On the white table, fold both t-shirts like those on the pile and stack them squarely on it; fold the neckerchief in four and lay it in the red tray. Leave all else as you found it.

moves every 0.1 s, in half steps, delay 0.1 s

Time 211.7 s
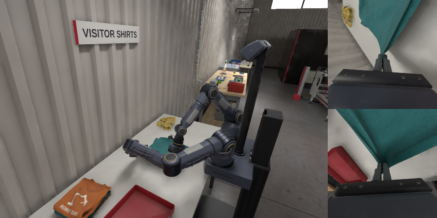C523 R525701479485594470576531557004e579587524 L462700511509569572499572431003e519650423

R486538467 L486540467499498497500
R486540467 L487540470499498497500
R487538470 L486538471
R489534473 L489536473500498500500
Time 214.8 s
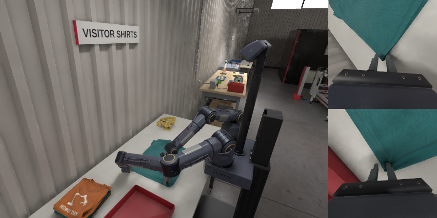C523 R515719459493599487578514561023e576619500 L452717492507581559498559419022e518652426

R497496491511500495500 L494496487486502503500e492494512
R499486494509500497500 L497492493486500503500
R499474497507502497500 L499488497487498501500
R500460500507502497500 L499474502487496501500
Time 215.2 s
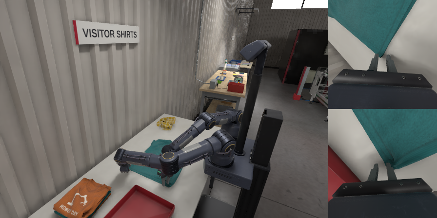C523 R514717457497600494579506561023e576624498 L451717489506586550496550414022e517649428

R499452502507502497500 L499464502488496499500
R498450503507500497500 L497458501488496499500
R498452506507500497507 L496456502487496501506
R502458518504502498500 L498460506487496501500
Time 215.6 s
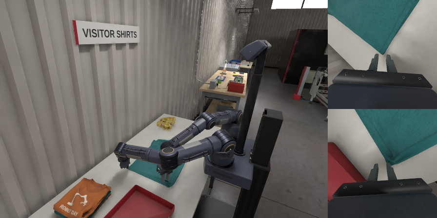C523 R513708457499600499579502561023e576623498 L449709489505590543498543410022e515641429

R507462533501504498500 L501464510488496499500
R512466558500504500500 L503466521488494499500
R516466578500504500500e517418521 L507468529488494499506
R520468593500504500500 L512470539488494499500
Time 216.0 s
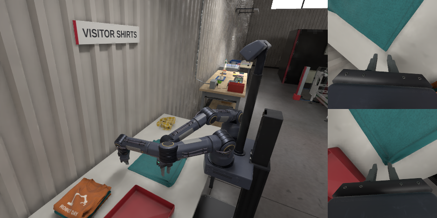C523 R514700466500600500581500559030e579608502 L449702492504594535502535406034e514634433

R522474596500504500510 L516472544487492498500
R522484596500504500500 L517474550487492498500
R520492593503504499500 L518478553489494498506e490486541
R518496589503504499500 L519486551489494498500e488494543
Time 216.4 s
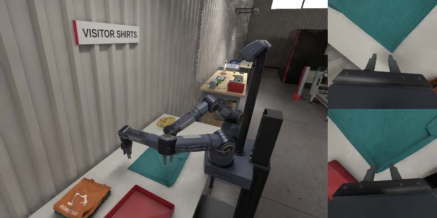C523 R518696486499600499583501556040e581594510 L452697502503596526508526404040e512629441

R518498589500506500500 L519492551488492499500
R519498587500506500500 L520496549488492499500
R520498590 L520496549490494501500
R517498590500504500500 L519498551490494501500
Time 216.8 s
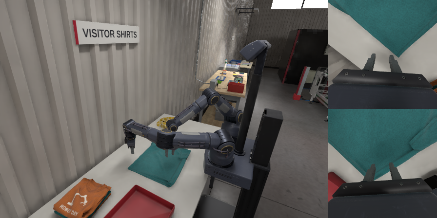C523 R521696505500600500585500553040e582587519 L456696512503598518513518402040e510627449

R518500592500506500500 L521498552492492502500
R521502595500506500500 L521500555490492501500
R521502595500504500500 L524500554490494501500
R520502597500504500500 L524502557490494501500e498506557
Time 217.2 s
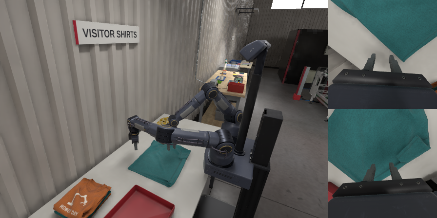C523 R525696525499600499587501550040e581582530 L459696524502599511518511402040e510625460

R520502597501506498500 L524502557489492502500e501510556
R521502595 L524504557492492502500e502508559
R521504591502504501500 L524504554492494502500
R518504577502504501500 L521504545493496500500
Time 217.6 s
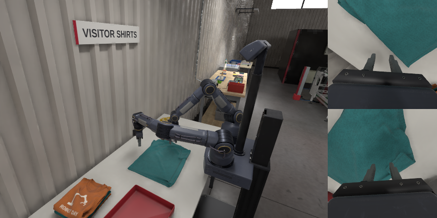C523 R528697545500600500588500547040e581579541 L464697536501600505523504403040e510626472

R515504568500504500500 L521504540493496500500
R512504551 L516502530494496501500
R508502534 L512500522
R505498518 L508500510
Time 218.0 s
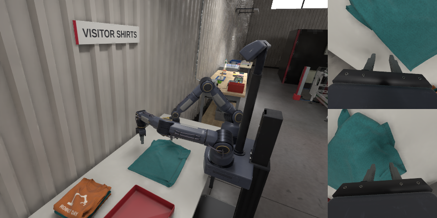C523 R531698558500600500589500546040e580579549 L467698543500600500526500403040e511627480

R503498507
hold
hold
hold
hold
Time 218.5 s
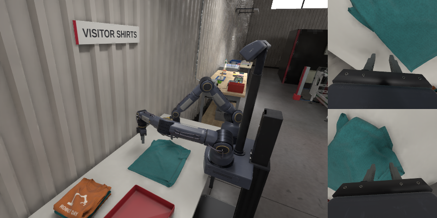C523 R531698559500600500589500546040e580579549 L468698544500600500526500403040e511627480

B499505494
B498513483
L501498498 B497523470
B495532459
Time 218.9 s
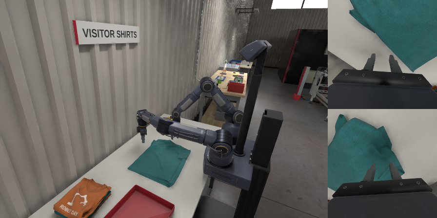C523 R533698560500600500591500541040e581579546 L468698547500600500521500402040e509627481

B494541448
B494548438
B494553432
B494558426
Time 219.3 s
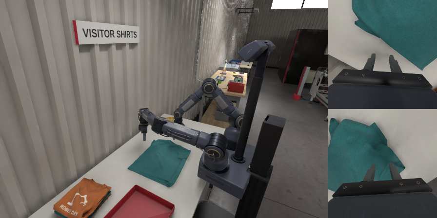C523 R537698557500600500597500525040e582579536 L471698556500600500504500400040e500627484

B494562421
B494560422
B493559423
B493558426
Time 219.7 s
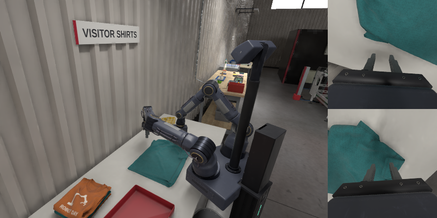C523 R542698553500600500600500502040e581579522 L478698568500600500481500402040e489627491

B494554431
B495549437
B495543444
B495535454
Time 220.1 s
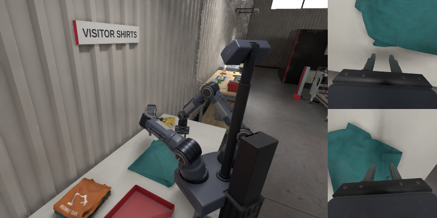C523 R545698549500600500599500483040e578579512 L485698576500600500463500407040e481627498

B496526466
B497516479
hold
hold
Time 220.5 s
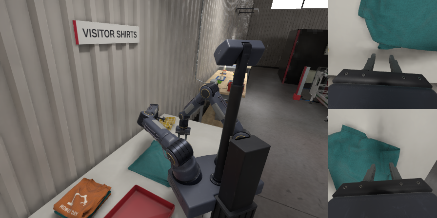C523 R546698548500600500597500476040e576579508 L488698578500600500456500410040e479627501

hold
hold
hold
R501500498 L501498498500496500500
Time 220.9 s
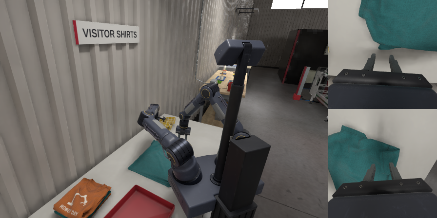C523 R546698548500600500597500476040e576579508 L488698578500600500456500410040e479627501

R503502499 L503498499500490500500
R503502499 L503500499500486500500
R503504499 L501500498500482500500
R503506499499500497500 L501500498500476500500
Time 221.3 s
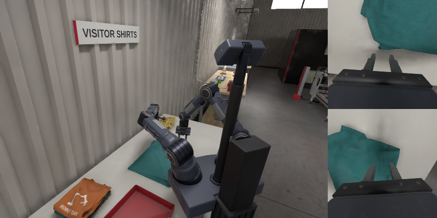C523 R546699548500600500597500476040e576579508 L488698578500600500465500406040e479627501

R504506501 L501500498500470500500
R504506501499500497500 L501502498500468500500
R504510501 L501504498500468500500
R503510499499500497500 L501504498500466500500
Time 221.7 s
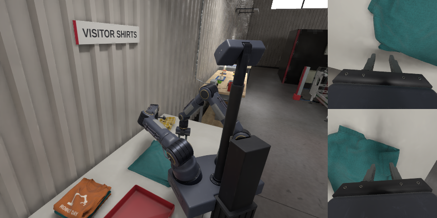C523 R547701548502600499597498476040e575581509 L488699578501600500487500401040e479627501

R503508499 L501506498500466500500
R503508499499502497500 L501506498502466501500
R503510499 L501506498502466501500
R503510499499500497500 L500506500499466502500e505512503
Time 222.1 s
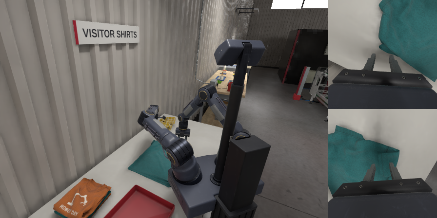C523 R547703548504600499597496475040e573583509 L488701578500600500513500401040e479627501

R503510499 L500508500500466500500
R503510499501500498500 L501510498500466500500
R503510499499500497500 L501510498500466500500
R503510499 L503510499500466500500
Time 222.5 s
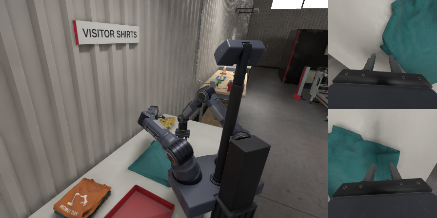C523 R547705549506600499597494476040e571585510 L487703579500600500538500407040e480628502

R504510501 L501510498500466500500
R503510499501502498500 L501510498500466500500
R503510499499502497500 L501510498500466500500
R501510498499500497500 L501510498500468500500
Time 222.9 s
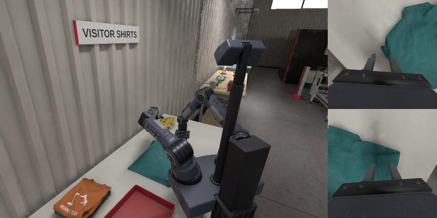C523 R547708549507600498596492475040e570587511 L487706579500600500560500420040e480629502

R503510499 L503512499500466500500
R503510499499500497500 L503512499500466500500
R503510499499500497494 L501512498500466500500
R503512499 L499512497500466500500e502512504
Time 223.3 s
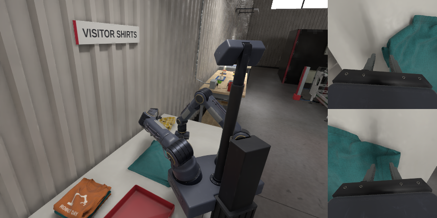C523 R548710549509600498596490475040e568589511 L487709579500600500578500437040e481630503

R503512499501500498500 L502512497500466500492e499518502
R501510498 L501512498500468500500e502516504
R501510498500500500500 L501514498500472500500
R501512498 L501514498502482501500
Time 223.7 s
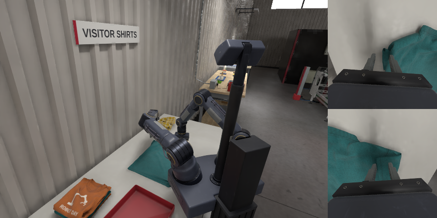C523 R548713549510599498596490475034e567591512 L487712579500600500591500459033e481632503

R503512499 L504516498
R503512499 L502516497
R503512499 L501518498
R501512498 L501520498
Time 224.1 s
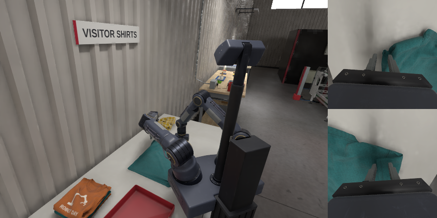C523 R548716549510599498596490475034e566593513 L487716579500600500592500460032e481634503

R501512498 L503520499
R503510499 L501516498
R503506499 L501512498
R501504498 L501510498
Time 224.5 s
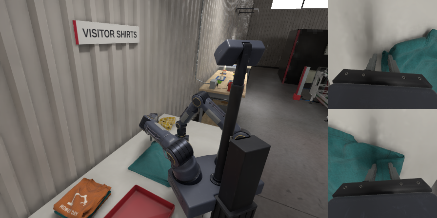C523 R548718549510599498596490475034e565594514 L487720579500600500592500460032e482636504

R501504498 L501506498
L502502497
hold
L501498498
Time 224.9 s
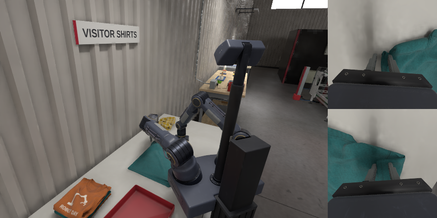C523 R548719549510599498596490475034e565595514 L487721578500600500592500460032e482637504

hold
hold
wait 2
R503504499 L503502499
R503508499 L503504499
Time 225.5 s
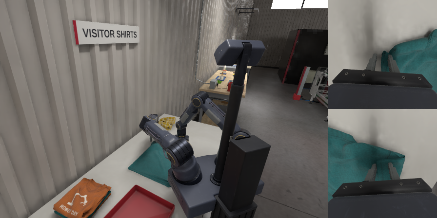C523 R548719549510599498596490475034e565595514 L487721579500600500592500460032e482637504

R501510498 L501504498
R501508498 L501504498
R501506498
hold
